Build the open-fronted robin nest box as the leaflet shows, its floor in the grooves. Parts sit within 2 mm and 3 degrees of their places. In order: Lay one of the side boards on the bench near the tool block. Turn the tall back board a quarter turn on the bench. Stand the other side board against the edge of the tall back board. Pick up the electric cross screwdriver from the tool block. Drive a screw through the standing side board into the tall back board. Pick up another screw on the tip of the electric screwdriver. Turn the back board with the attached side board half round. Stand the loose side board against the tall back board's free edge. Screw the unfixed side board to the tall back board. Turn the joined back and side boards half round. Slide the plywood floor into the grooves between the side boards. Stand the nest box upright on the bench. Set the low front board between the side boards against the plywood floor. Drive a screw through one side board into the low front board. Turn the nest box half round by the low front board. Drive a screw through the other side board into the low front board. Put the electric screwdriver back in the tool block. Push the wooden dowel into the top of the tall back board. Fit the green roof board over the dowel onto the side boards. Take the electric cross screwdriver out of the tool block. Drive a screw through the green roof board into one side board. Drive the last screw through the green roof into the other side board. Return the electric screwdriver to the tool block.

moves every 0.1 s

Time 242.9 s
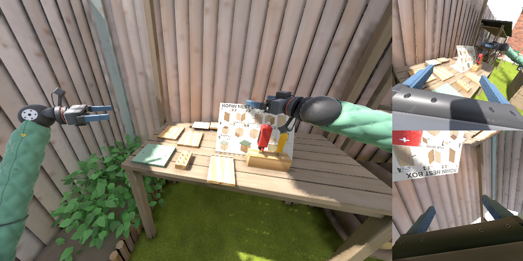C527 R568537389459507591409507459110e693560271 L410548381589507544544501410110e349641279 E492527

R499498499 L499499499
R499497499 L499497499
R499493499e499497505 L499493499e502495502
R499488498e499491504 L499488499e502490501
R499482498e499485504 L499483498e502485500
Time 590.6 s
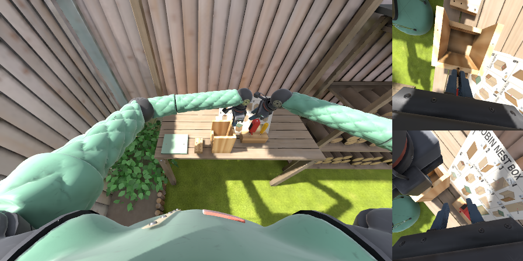C552 R586648390475590536545478587041e684582278 L560662383500600500499500600006e436604354 E500552

L500503500
L501508501
L502509501
L501507501
L500505500
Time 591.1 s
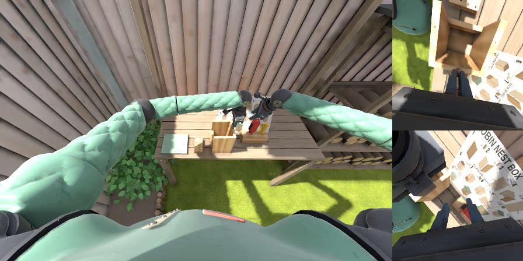C552 R586649390475590536545478587041e684582278 L561665384500600500499500600006e438606354 E500552

L499504499
L499501499
L499500500
L498499499
L498499497
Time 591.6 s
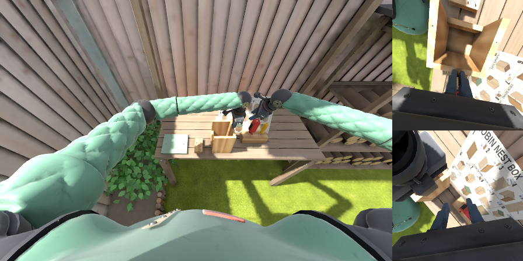C552 R586648390475590536545478587041e684582278 L561667384500600500499500600006e438607354 E500552

L499499497
L500499498
hold
L500498500
L499499500
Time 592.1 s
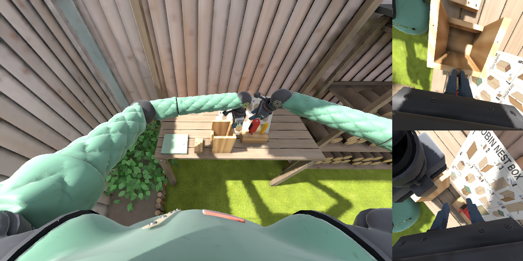C552 R586648390475590536545478587041e684582278 L562667384500600500499500600006e438607353 E500552

L498501499
L498503499
L498504499
hold
hold
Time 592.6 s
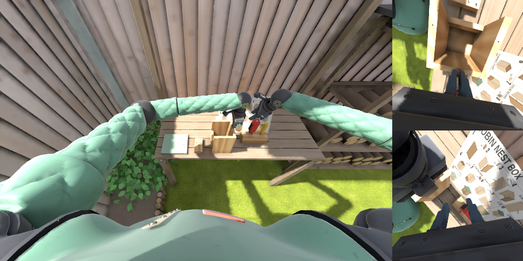C552 R586649390475590536545478587041e684582278 L562668384501600500499500600006e438607354 E500552

hold
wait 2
L498504499
L498506499
L498507499
L498507499
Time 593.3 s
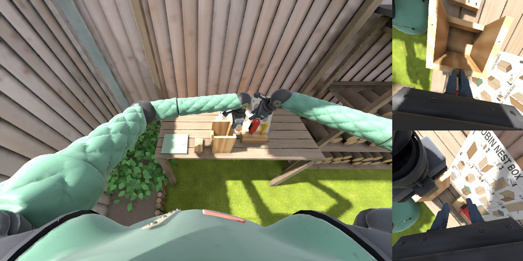C552 R586648390475590536545478587041e684582279 L562669384501600500499500600006e438608354 E500552

hold
hold
L498503499
L498501499500500500510
L498500499
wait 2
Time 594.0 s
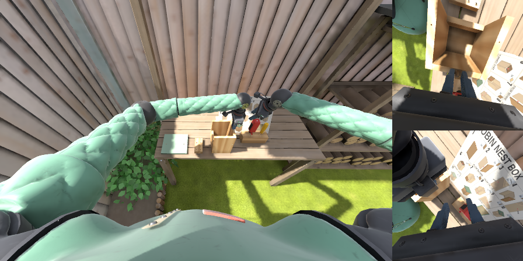C552 R586649390475590536545478587041e684582278 L562669384501600500499500600016e438608353 E500552

L499497498
L499494498e507495502
L499491499
L499487500
L499486501
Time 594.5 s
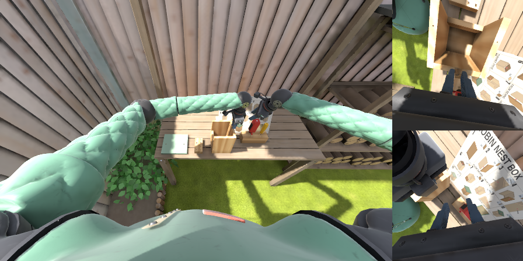C552 R586649390475590536545478587041e684582278 L562666384501600500499500600016e438606354 E500552

L499489505
L499495508
L499502506
L499505503
L499507500
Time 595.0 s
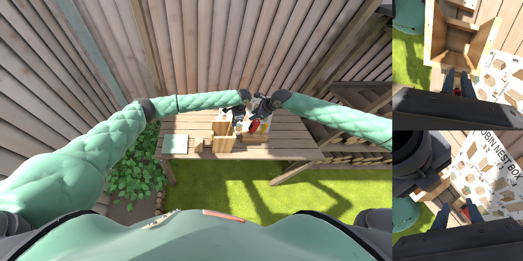C552 R586649390475590536545478587041e684582278 L562665387501600500499500600016e438605354 E500552

L499506499
L499506499
R499499499 L499509499
L499512499
L499514499
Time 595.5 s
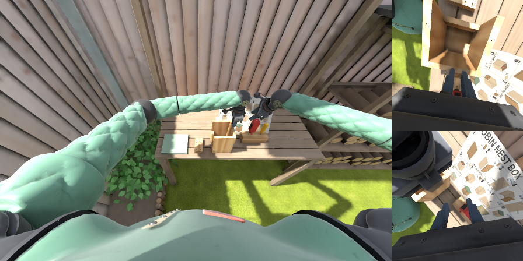C552 R586649390475590536545478587041e685582279 L562667388501600500499500600016e439606355 E500552

L499515499
L499517499
L498518498
L498517498
L498517499
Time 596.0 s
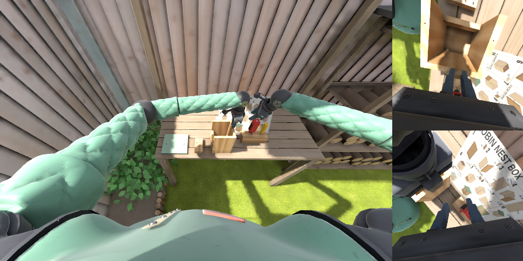C552 R586649391475590536545478587041e685582280 L562669388501600499499501600016e440607355 E500552

hold
hold
hold
L498512498
R500500500499499500505 L498507498
R508506502495497498500 L499501499
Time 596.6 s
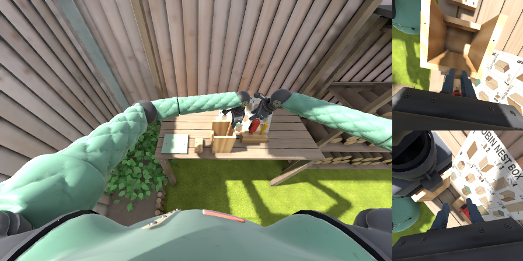C552 R586649391475590535545479587041e684583280 L562669388501600499499501600016e440607354 E500552

R515512505490493496500 L498492498
R512518508487489495500 L497476498
R501520510485487495500 L492464497502500499529e494483507
R478512510490489497500 L476473494505501497500
R455502509496492499500 L459492492507502495500
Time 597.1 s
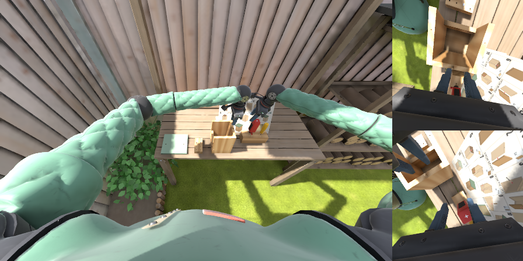C552 R587658395477597512528495596046e677587289 L557659386502600503500497600041e432602355 E500552

R443498507499494499500 L450506490508502494500
R442497508500495500500e470517539 L450511491508502494500
R445499509500495500500e469515538 L452514491507503494500
R447502508499495500500e466517538 L453514491507503494500
R446504507498495500500e463517539 L452515491508502494500
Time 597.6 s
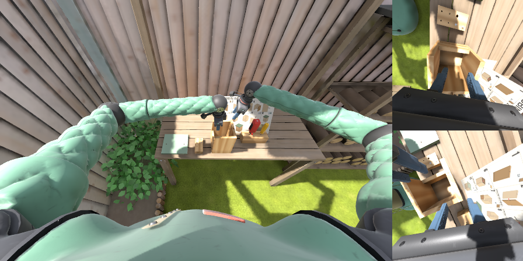C552 R563658399477597508518496598046e664595308 L536664382512598515503484599045e402607347 E500552

R445506506498495499500 L452514491508502494500
R445508504497496498500 L451513491508502495500
R446510503496496498500 L451514490507502496500
R446513502495496498500 L451515489507501497500e453501472
R447515501494497498500 L451517488506500498500
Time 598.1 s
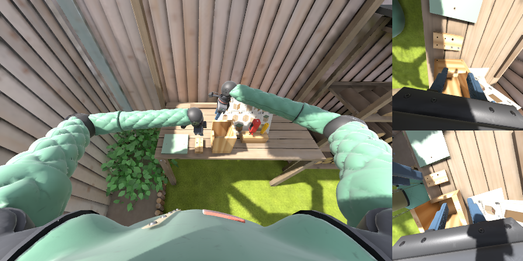C552 R532664402479598499509503600046e644602326 L508673377522593530504469595045e374609332 E500552

R449517500493497497500 L452517488505499500500
R449520499493497496500e445513531 L452520487505498502500
R450521499493497496500e444511529 L452520487504496505500
R450521499492497496500e441512526 L451522486503495506500
R451521498492497497500e440513523 L454521485503495507500
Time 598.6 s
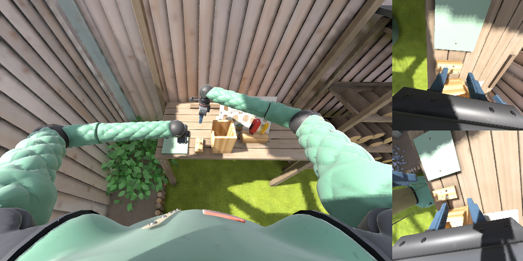C552 R506674402486598484505517599046e618609340 L484683371516591538501462592045e356609316 E500552

R450520498492497497500 L453522485503495508500
R451520498492497496500 L454524484502494509500
R451521498493497496500 L457524485502495508500
R452521498493497496500 L472523489502496506500e493503490
R452520498493498497500 L487521495
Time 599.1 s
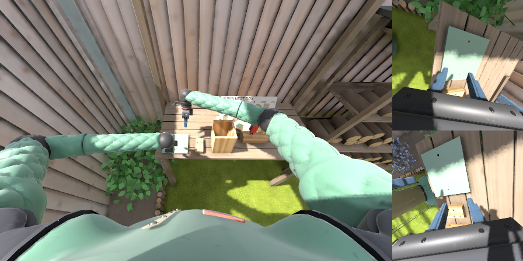C552 R480686402494595469501531595046e588614348 L462696364501591543499457591045e347610305 E500552

R452520499492498497500 L498518498
R456521499493497497500e424503503 L501513499
R468521498495498497500e438502500 L502507499
R484520499e458504498
R496518499500500500500
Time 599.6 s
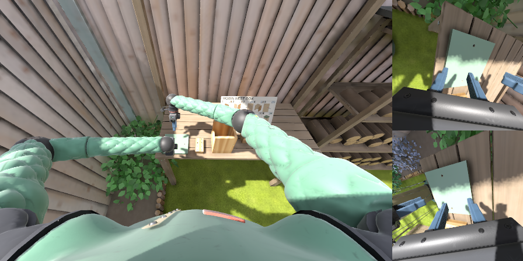C552 R462697401500591459500541591046e560617349 L462702363500590543498457590045e349613304 E500552

R501513499
R502507499
hold
hold
hold
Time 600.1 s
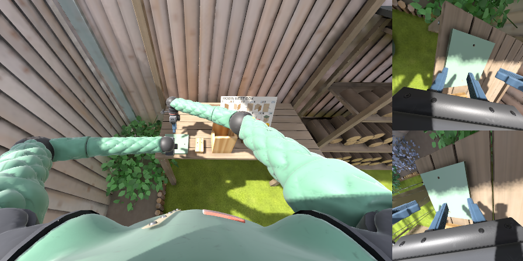C552 R460702402500591459499541591046e557619348 L462702363500590543499457590045e348612305 E500552

hold
R501498499
hold
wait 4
R501499499
L502499499
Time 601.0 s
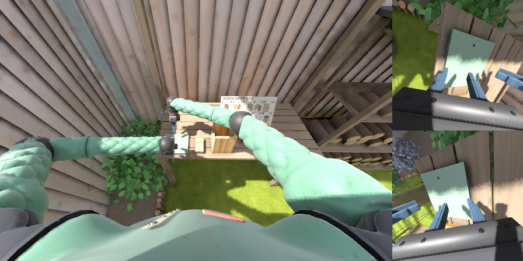C552 R460702402500591459499541591046e558619348 L462702363500590543498457590045e348612305 E500552

hold
hold
hold
R503505498 L501506499
R505513498500501500500 L501513500500501501500
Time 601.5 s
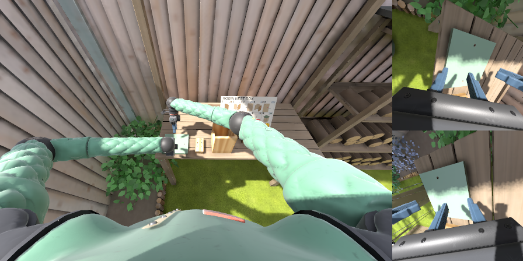C552 R461704402500591459500541591046e557619348 L462704364500591543499457590045e349613305 E500552

R506520497 L501520501
R505522498500501500500 L502522501500501500500
R503521498 L502522500
R502518499 L501518500500501500500
R501513499 L501513499
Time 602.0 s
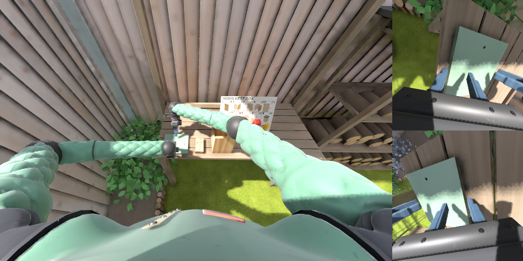C552 R462715401500591459501541591046e554624345 L462715364500591542500458591045e351618304 E500552

R501510498 L501510499
R501504494 L501505503
R502500490 L501501508
R501498489e497500500 L501498510e505497509
R500498490e495499500 L502497508
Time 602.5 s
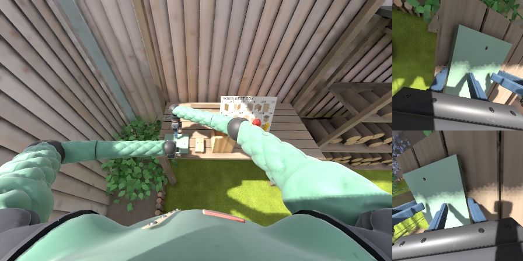C552 R463717399499592460501540592048e556625344 L462718366500591541501459591048e353619305 E500552

R500492491 L501491508
R499486491 L501484508
R499482492 L500480508
R499484491498500500506 L501480507503500500507
R500489491 L501486507
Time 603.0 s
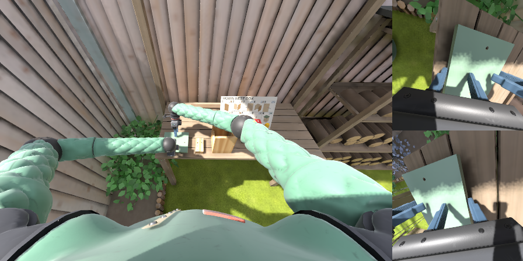C552 R463711399500592462501538592049e560623345 L462712366500592540501460592049e352616306 E500552

hold
L500496507
hold
hold
R499500491
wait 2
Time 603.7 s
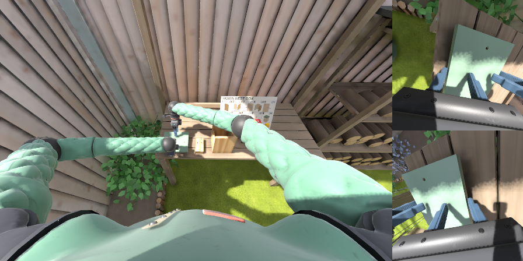C552 R463710399500592462501538592048e561623346 L462711366500592539501461592049e351615306 E500552

R508492491496504501500 L505489508504503500500
R517484492496508501500 L511481509504507500500
R527476493497512501500 L517472510504512499500
R532472492497514501500e538498499 L520467511503514499500
R534469491496515501500e541497497 L521465511503515499500
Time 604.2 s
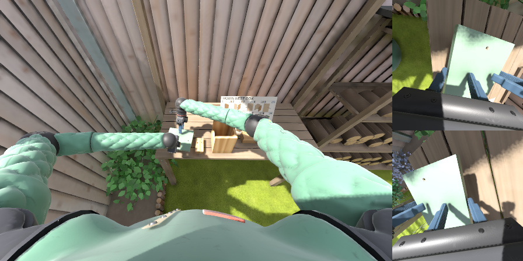C552 R475700399492593463518538591048e577621345 L469701367507592539517461590049e351611310 E500552

R532469491496515501500e538498495 L521465512504515499500e503480517
R532469491496515502500e538498493 L521465512504516499500
R532468491496516502500 L522464513504516499500
R530470490496515502500 L523466513503515498500
R530470489497515502500 L524465513503515498500
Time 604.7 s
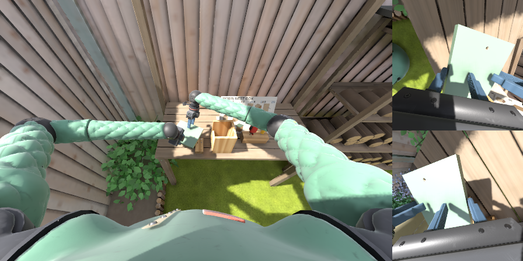C552 R493684399482592467543538582048e602618342 L478685370518592535542461582049e351600317 E500552

R530469488497515502500 L524465513503515498500
R530469488497515502500 L526465513504516498500
R529471488496515503500 L527467513504516498500
R531472487496516503500e535495484 L529468513503516497500
R531475486497517503500e536495482 L530471512503517497500
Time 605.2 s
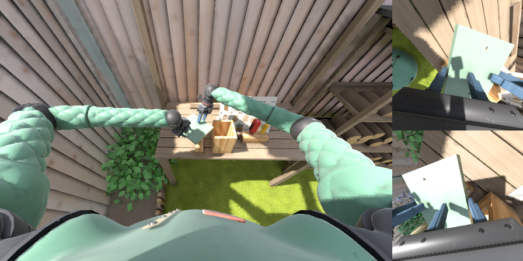C552 R511669397472592474564538566048e624614334 L488670374527592528564461566049e355589326 E500552

R532477485497517503500e535496480 L532474512503517497500
R531482484497517503500 L534478510503517497500
R531484484497517504500 L535480510503517497500e523487522
R530488483498516504500 L536484509503517497500
R530490483498516503500 L536487509502517497500
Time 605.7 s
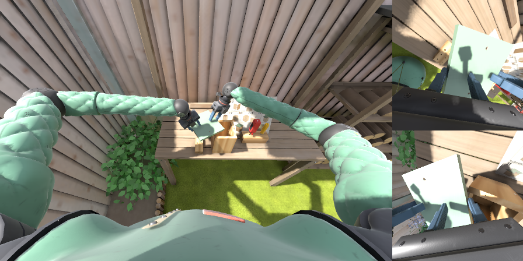C552 R531661392465592484581539543049e645610320 L502661378534592518581461543049e363581336 E500552

R528492482498516503500 L537490507502517496500
R528493482498517504500 L538491507502518496500
R527495482498517504500 L538492507502517496500
R526495483498516504500 L539492506502517496500
R527496483499517504500e525493471 L541493505502517496500
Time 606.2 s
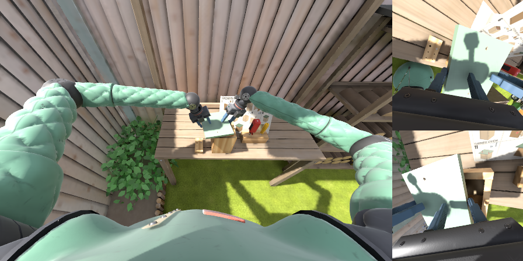C552 R548659387461592494590539518049e663606304 L516659381539592507590461519049e376577346 E500552

R524497484499516504500e522491474 L539494504501516496500
R515501488499511504500e513498481 L531499503501512496500
R504505492499507504500 L521504501501507496500
R495507495 L512506499501503496500
R491505497 L508504499
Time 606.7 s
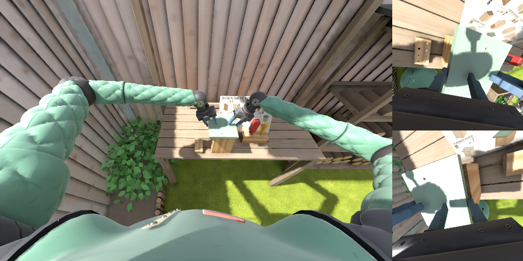C552 R558661382460592501592540501048e670602293 L526661383539592501592461501049e386578351 E500552

R490503498 L507502498
R490502498 L507501497
L508500497
hold
hold
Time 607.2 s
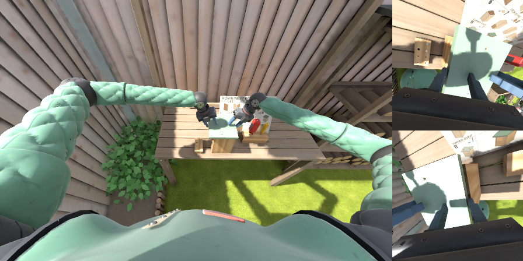C552 R559663383460592501592540501048e671603293 L526662383539592501592461501049e386579351 E500552

hold
hold
R489501498501499504500 L506499497
R489503499501498504500 L506501498501499497500
R489504499501498504500 L507502497
R490503499 L507501497500499497500e508506502
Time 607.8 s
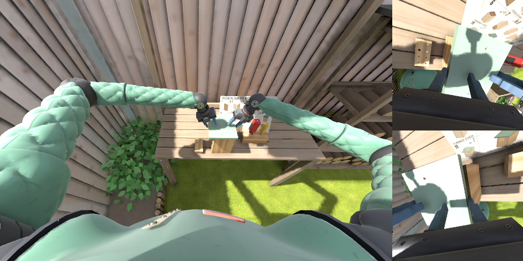C552 R559664383460591502591540502048e670603293 L526664383539592502592461502049e387579351 E500552

R490502499 L507500498
L507499499
R489500498 L506499498
R489501498 L506498497
R489501497 L506498496
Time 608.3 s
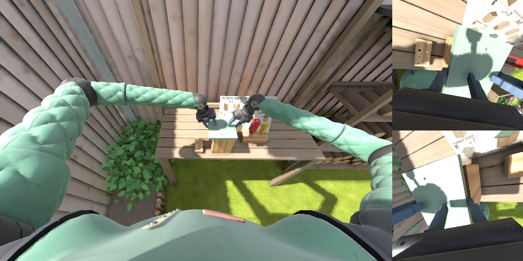C552 R558665383460591502591540502048e670604293 L526665384539592502592461502049e387579351 E500552

R490501496 L508498495
R491502496 L509498496
R492502497
R492502498 L509497498
R491502499 L509498499
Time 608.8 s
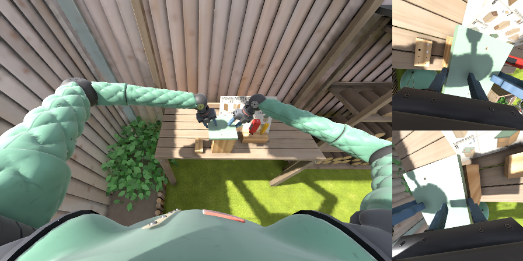C552 R559665383459591502591540502047e671604293 L526665383538592502592461502049e387579351 E500552

R490502499 L507498499
R489503499 L506498499
R489504498 L506499498
R490505498 L507500497
R490506498500499502500 L508502497501500495500
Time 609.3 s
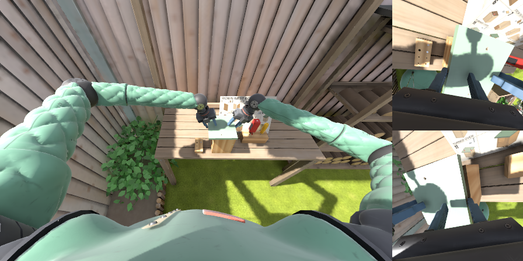C552 R559665384460591502591540502047e670604294 L526666384539592502592461502049e387580351 E500552

R490507498500499501500 L507503497501500494500
L507501498500500494500
hold
hold
hold
hold
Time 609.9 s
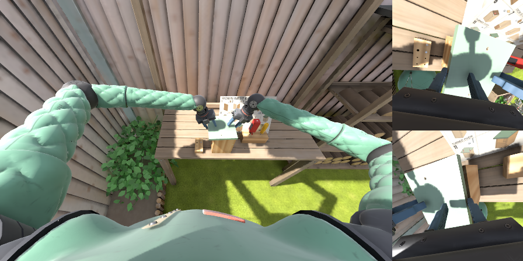C552 R559665384462592502592538503047e670604295 L526667384541591502591459502049e386582351 E500552

R490501497 L507492498
R490496497 L507487498
R490491497 L507484498
R490487497 L507484497
R490490496 L507488496
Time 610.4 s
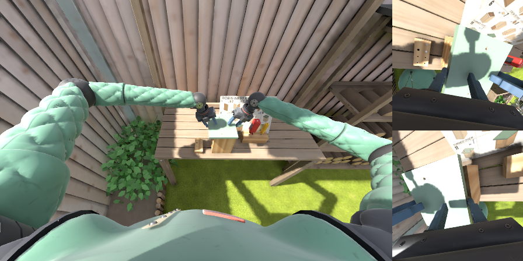C552 R558662383462592502592538503048e670603293 L526662383541591502591459502049e385579350 E500552

hold
hold
hold
hold
hold
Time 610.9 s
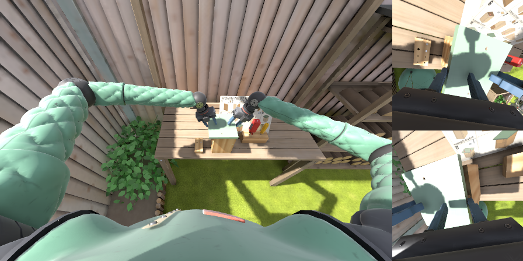C552 R558662383462592502592538502048e670603294 L526662383541591502591459502049e385579350 E500552

hold
hold
R491502498500499505500 L508500498501499498500
R491505498500499506500 L508502498501499499500
R492507498500499506500 L509503498
R491505498 L508502498
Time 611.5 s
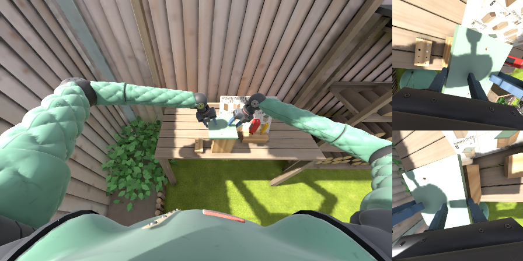C552 R559664383459591502591541503048e670604293 L526664383539592502592461502049e387579351 E500552

R490502499 L507501499500500497500
R488500500 L505499499
hold
R488500498 L505498497
R489500496 L506498496
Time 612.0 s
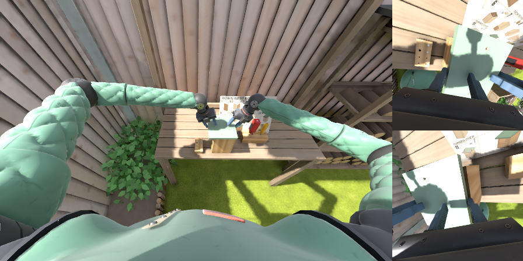C552 R558665384459591501591541503048e670604293 L526665384538592502592462502049e387580351 E500552

R489501495 L507498495
R491501495
R491501495 L509497495
R492501495
R493501496 L510498496
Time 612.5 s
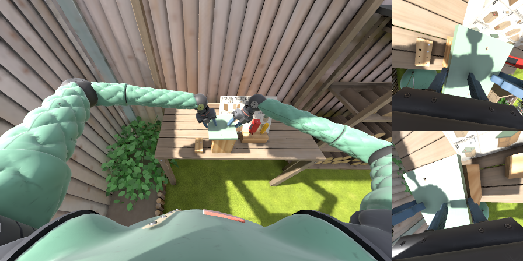C552 R558665383459591502591541503048e670604292 L526665383538593502593462503049e387580351 E500552

R493501497 L510498498
R493502498 L510498499
R492502499
R491502500 L508498500
R489502501 L507498501
